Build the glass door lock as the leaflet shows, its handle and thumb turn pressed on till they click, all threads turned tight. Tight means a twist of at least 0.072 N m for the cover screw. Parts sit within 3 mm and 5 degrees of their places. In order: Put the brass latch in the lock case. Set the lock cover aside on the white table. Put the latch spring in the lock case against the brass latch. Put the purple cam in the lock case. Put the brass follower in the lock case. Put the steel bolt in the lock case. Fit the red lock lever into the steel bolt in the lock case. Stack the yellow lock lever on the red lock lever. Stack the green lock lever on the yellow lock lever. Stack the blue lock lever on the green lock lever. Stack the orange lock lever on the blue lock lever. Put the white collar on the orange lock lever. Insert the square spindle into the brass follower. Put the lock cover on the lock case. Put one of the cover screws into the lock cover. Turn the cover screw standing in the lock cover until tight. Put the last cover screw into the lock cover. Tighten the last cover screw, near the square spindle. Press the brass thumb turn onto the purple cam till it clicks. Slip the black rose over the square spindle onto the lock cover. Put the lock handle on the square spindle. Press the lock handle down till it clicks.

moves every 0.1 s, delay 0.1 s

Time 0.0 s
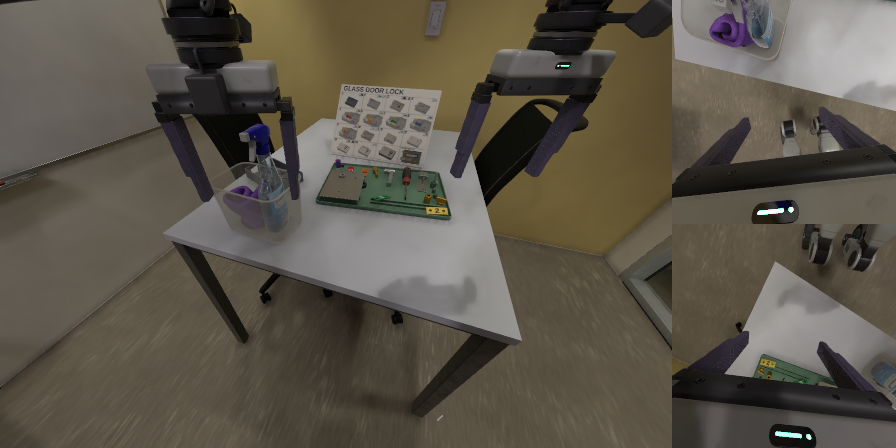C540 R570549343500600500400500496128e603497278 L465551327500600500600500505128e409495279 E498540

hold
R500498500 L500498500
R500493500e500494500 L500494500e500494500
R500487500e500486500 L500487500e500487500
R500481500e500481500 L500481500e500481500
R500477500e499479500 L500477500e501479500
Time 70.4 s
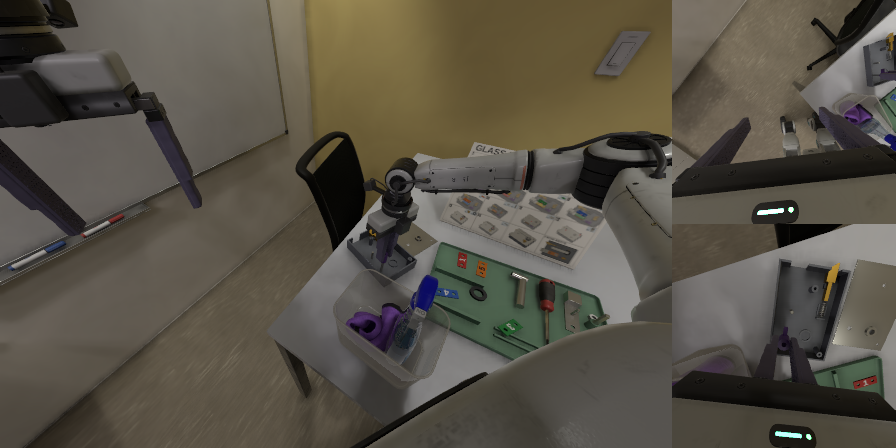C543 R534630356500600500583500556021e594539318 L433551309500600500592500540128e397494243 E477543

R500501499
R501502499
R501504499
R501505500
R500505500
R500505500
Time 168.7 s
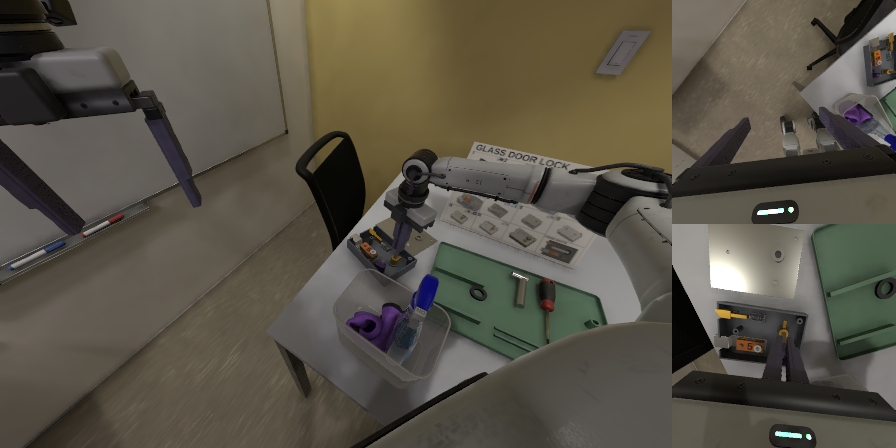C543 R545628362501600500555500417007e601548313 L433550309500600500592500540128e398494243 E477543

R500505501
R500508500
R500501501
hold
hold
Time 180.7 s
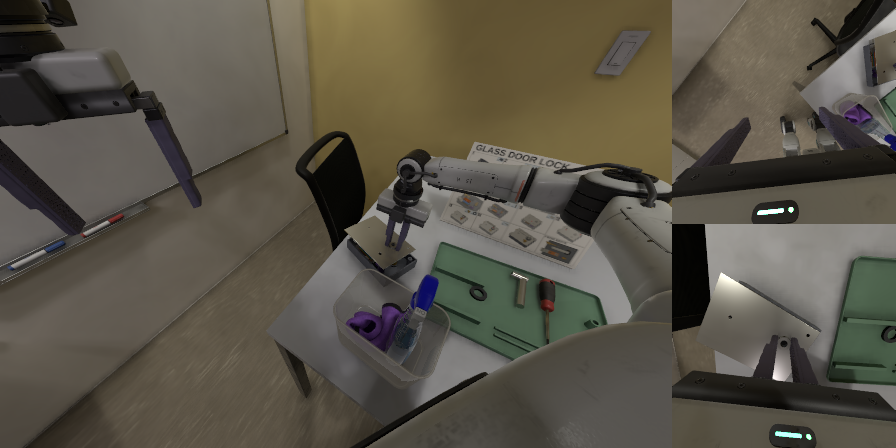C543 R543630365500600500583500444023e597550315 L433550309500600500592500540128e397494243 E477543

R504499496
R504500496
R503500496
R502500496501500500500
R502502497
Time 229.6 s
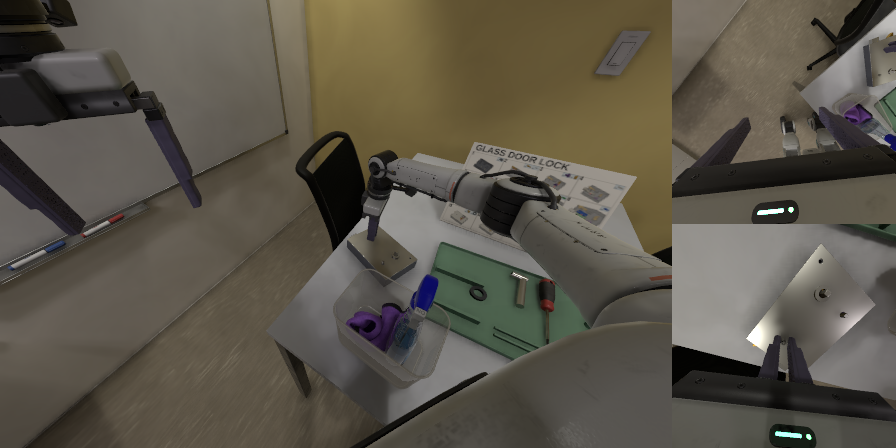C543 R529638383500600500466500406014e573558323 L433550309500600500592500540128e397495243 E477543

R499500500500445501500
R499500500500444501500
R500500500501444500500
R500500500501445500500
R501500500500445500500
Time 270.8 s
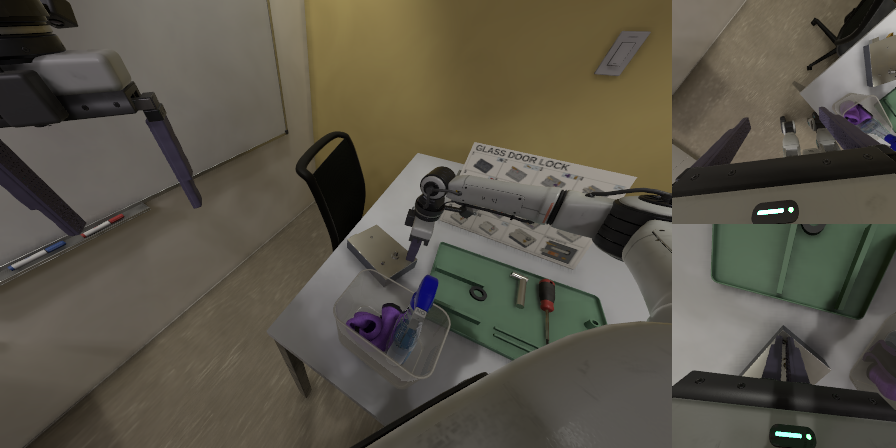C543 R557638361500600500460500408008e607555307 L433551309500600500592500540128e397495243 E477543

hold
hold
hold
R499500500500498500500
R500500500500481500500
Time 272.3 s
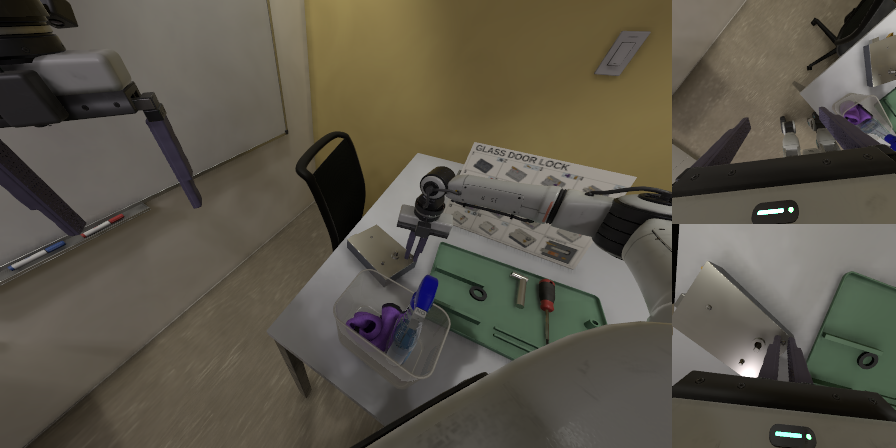C543 R557638361500600500597500475014e607554307 L433551309500600500592500540128e397495243 E477543

R499500500500445500500e500495501
R499500500500445501500
R500499500500446501500
R501500500500446500500
R500500500501445500500
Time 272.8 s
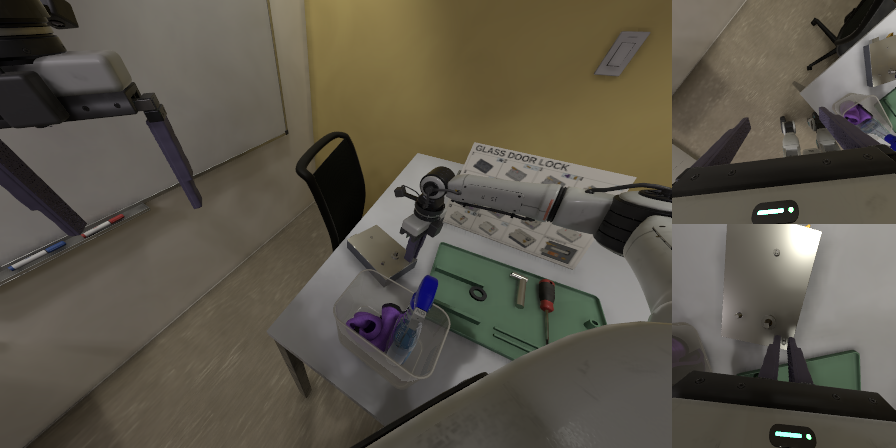C543 R557638361500600500572500570014e607553308 L433551309500600500592500540128e397495243 E477543

R500500500501445500500
R500500500500445500500
R500500500500445500500
R500500500500445500500
R500500500500445500500
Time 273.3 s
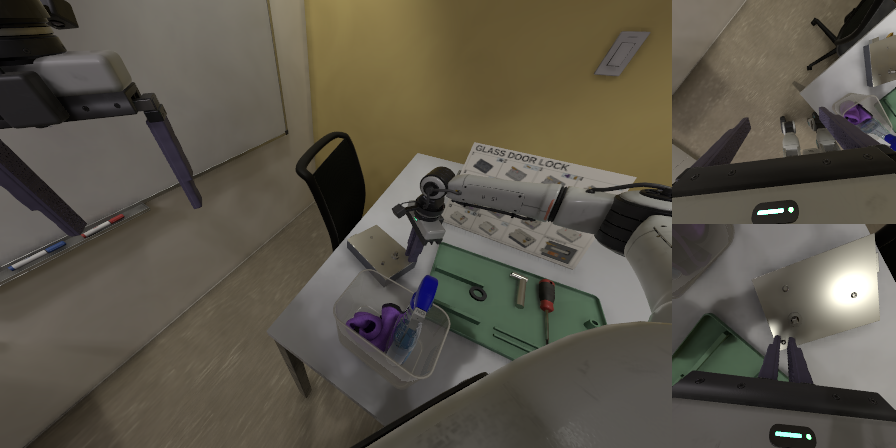C543 R557638361500600500477500597014e607553308 L433551309500600500592500540128e397495243 E477543

R500500500500445500500
R500500500500445500500e500496501
R500500500500445500500
R500499500500446500500
R500500500500447500486
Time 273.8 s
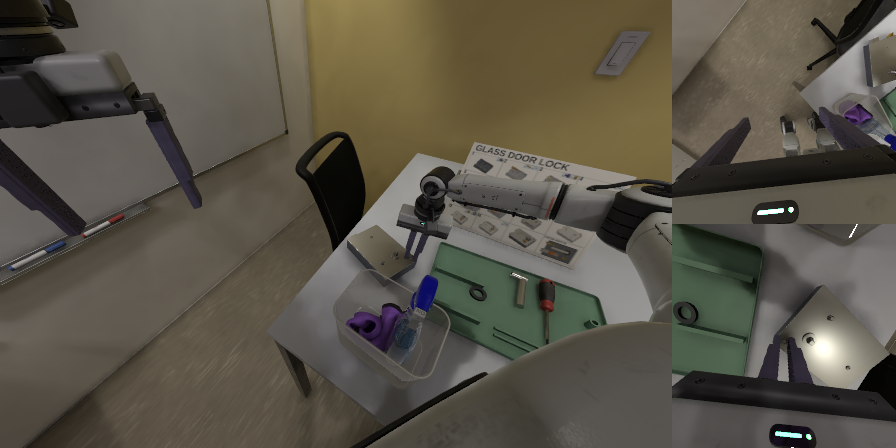C543 R557638361500600500405500530014e607551308 L433551309500600500592500540128e397495243 E477543

R500500500500464500500
R500500500500485500500
hold
hold
hold
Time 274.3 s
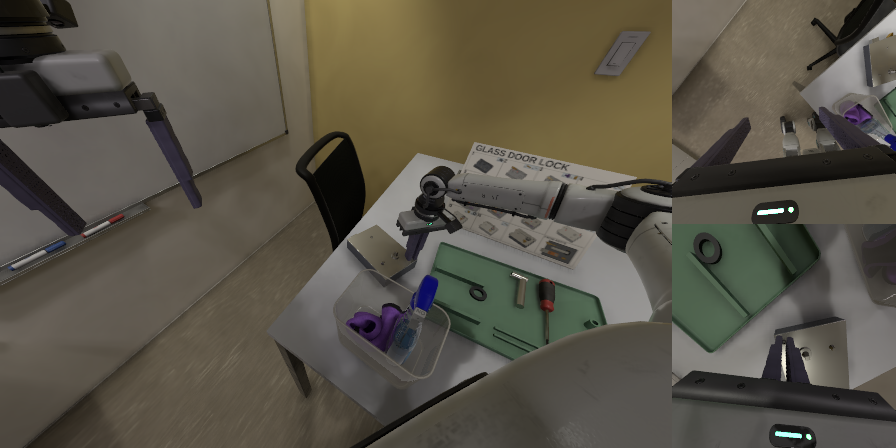C543 R557638361500600500403500477008e606551308 L433551309500600500592500540128e397495243 E477543

R501500500500502500500
R501500500500519500500
R501500500500540500500
R500500500500552500500
R500500500500554500500
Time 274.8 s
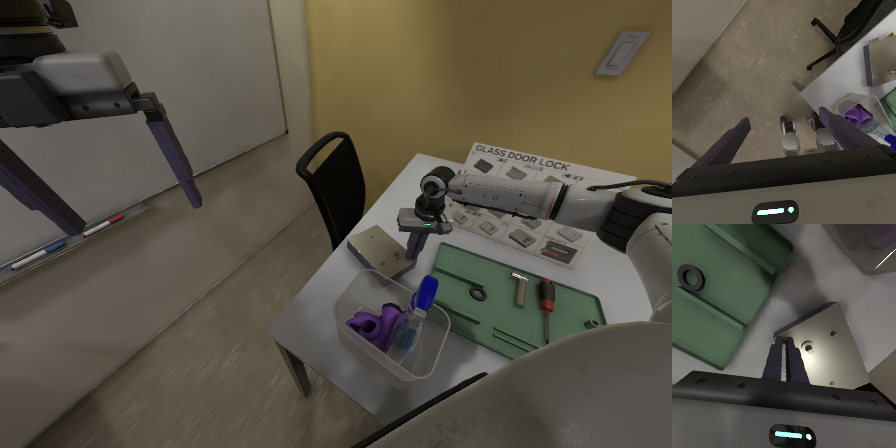C543 R557638361500600500401500517007e607552308 L433551309500600500592500540128e397495243 E477543

R500500500500555500500e500497501
R500500500500555500500
R500500500500555500500
R500500500499555500500
R500500500499555500500
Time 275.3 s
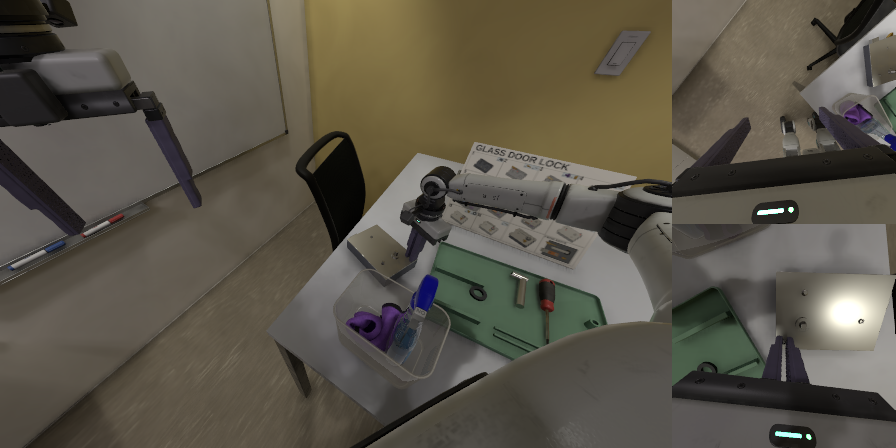C543 R557638361500600500464500593007e607551308 L433550309500600500592500540128e397495243 E477543

R500500500500555500500
R500500501500554500500
R500500501500554500500
R500500501500555500500
R500500501500555500500
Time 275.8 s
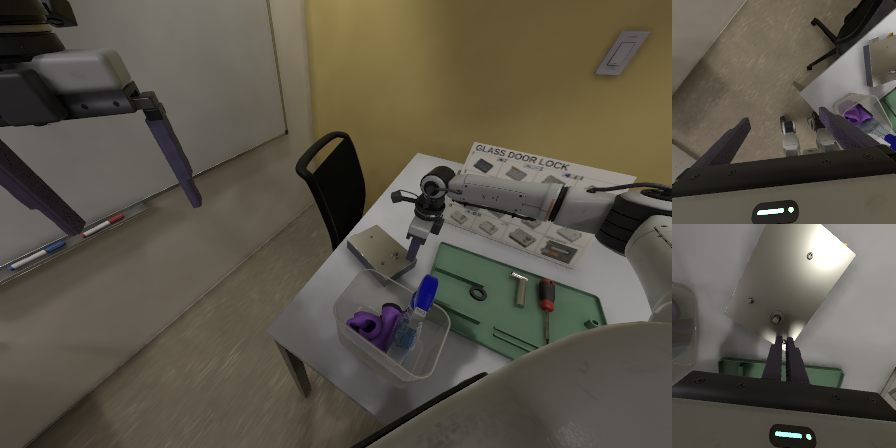C543 R557638361500600500561500580008e607553308 L433550309500600500592500540128e397495243 E477543

R500500501500555500500
R500500501500555500500
R500500501500555500500e499499501
R500501501500555500500
R500501501500555499500
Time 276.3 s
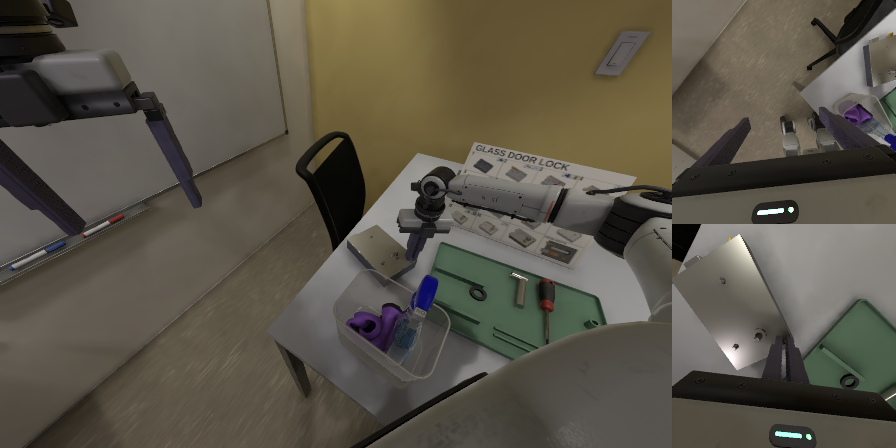C543 R557638361500600500599500489007e607554307 L433551309500600500592500540128e397495243 E477543

R501501501500555499500
R501501501500555500500
R501501501500555500500
R501501501500555500500
R501501501500555499500
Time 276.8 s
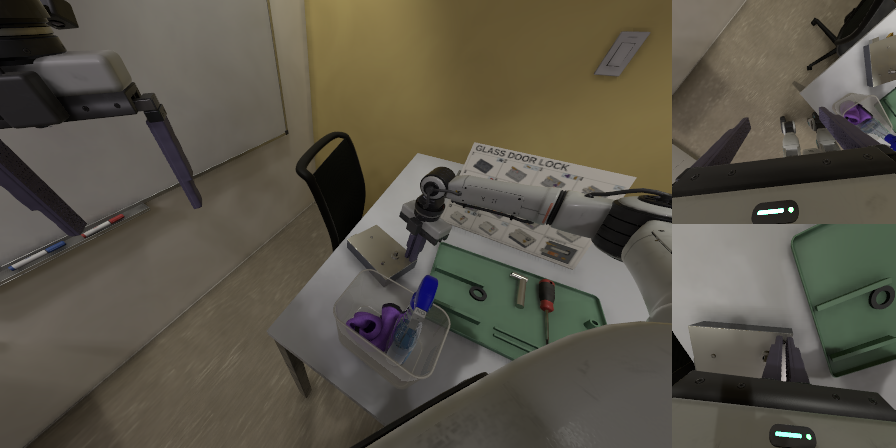C543 R557638361500600500542500409007e607555307 L433551309500600500592500540128e397495244 E477543

R501501501500555499500e500500500
R501501501500553500500
R501501501500536500500
R501501500500515500500
hold
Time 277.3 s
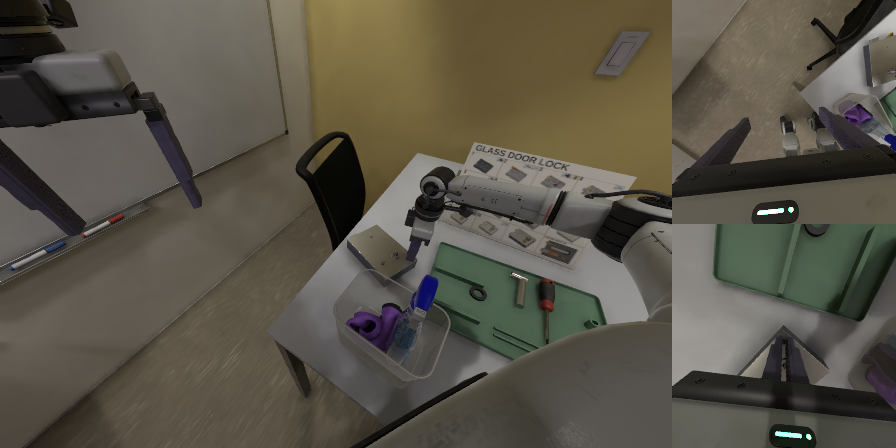C543 R557638361500600500461500408007e607555307 L433551309500600500592500540128e397495243 E477543

hold
R501501500500499500510
R501501500500499500506
hold
hold
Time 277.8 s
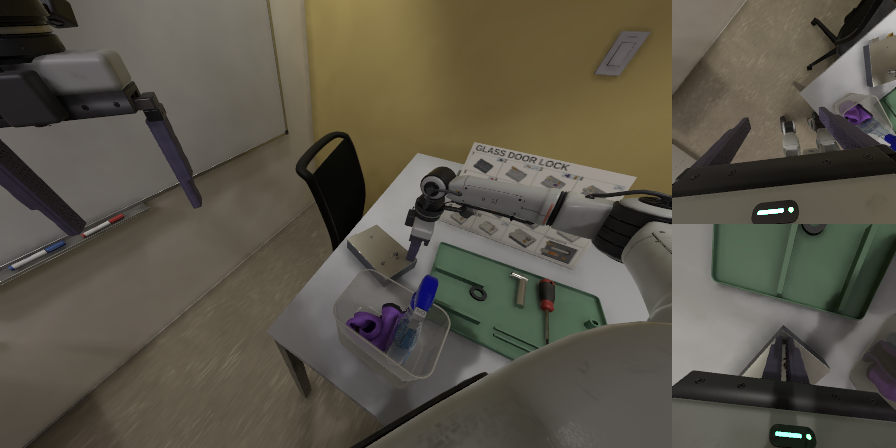C543 R557638361500600500460500408017e607555307 L433551309500600500592500540128e397495243 E477543

R499500500500499500500
R499499500500482500500
R499499500500460500500
R500500500500448500500
R500500500500445500500
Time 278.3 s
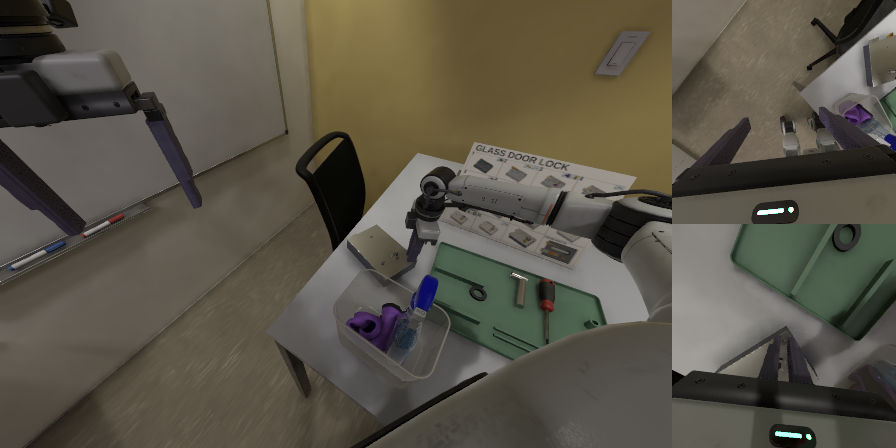C543 R557638361500600500498500400013e607555307 L433551309500600500592500540128e397495243 E477543

R500500500500445500500
R500500500501445500500e500494502
R500500500501445500500
R500499501500445500500
R500500500500445500500
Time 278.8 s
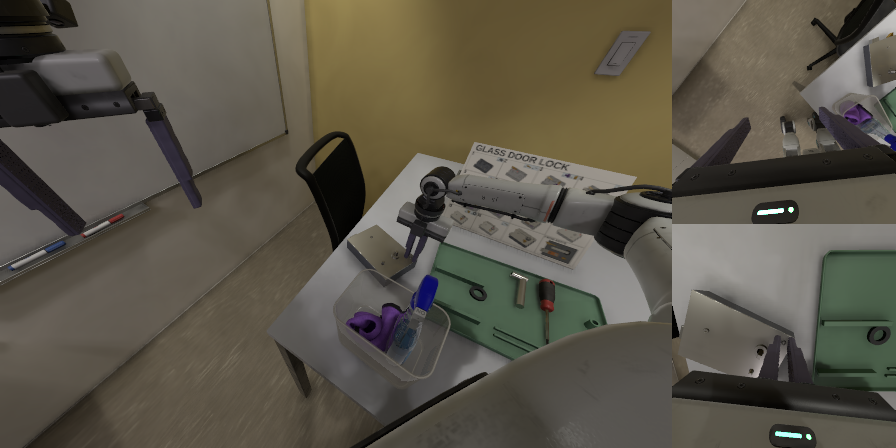C543 R557638361500600500585500447013e607553307 L433551309500600500592500540128e397495243 E477543

R500500500500445500500
R500500500500445500500
R500500500500446500500
R500500500500446500500
R500500500500445501500
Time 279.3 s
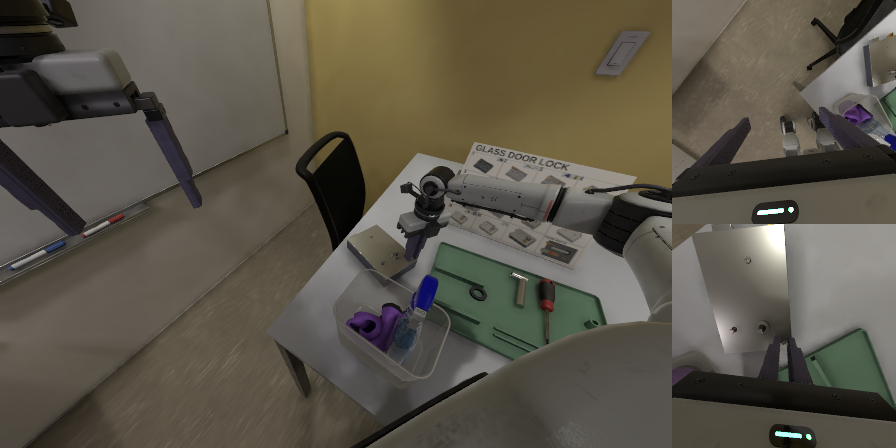C543 R557638361500600500589500545013e606553308 L433551309500600500592500540128e397495243 E477543

R500500500500445501500
R500500500500445500500
R500500500501445500500
R500500500501445500500
R500500500500445500500e500495501
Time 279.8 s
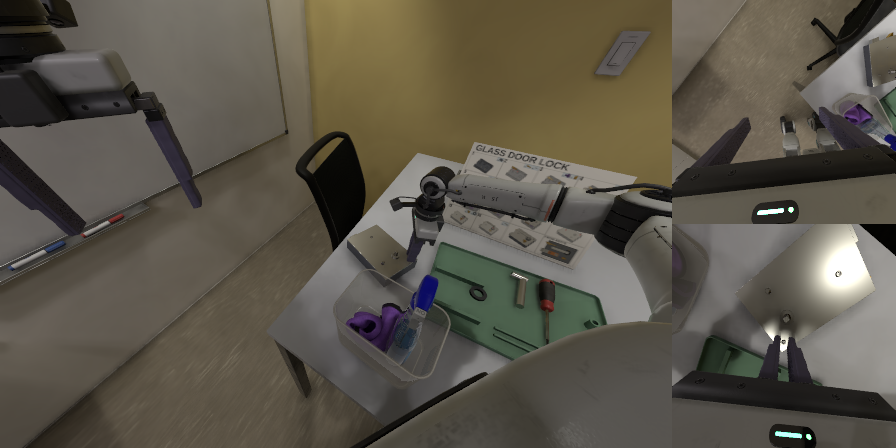C543 R557638361500600500507500600013e607553307 L433551309500600500592500540128e397495243 E477543

R500499500500445500500
R500499500500446500500
R500500500500446500500
R500500500500445500500
R500500500500445500500
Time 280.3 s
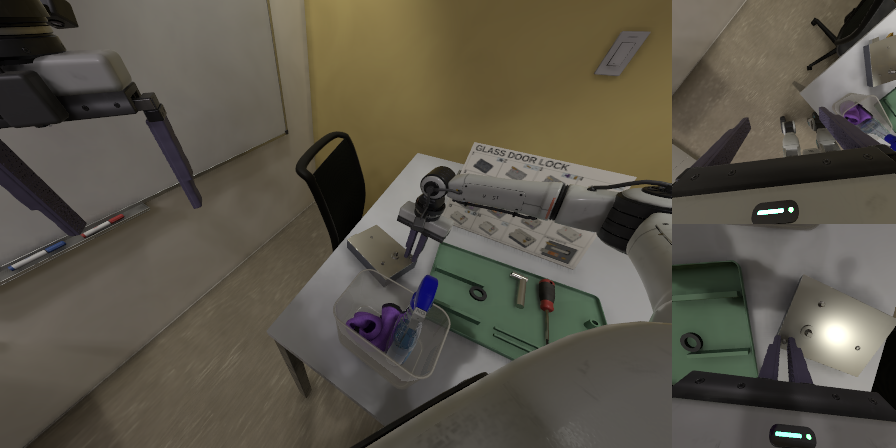C543 R557638361500600500419500558013e607552308 L433551309500600500592500540128e397495243 E477543

R500500500500445500500
R500500500500447500487
R500500500500464500500
R500500500500485500500
hold
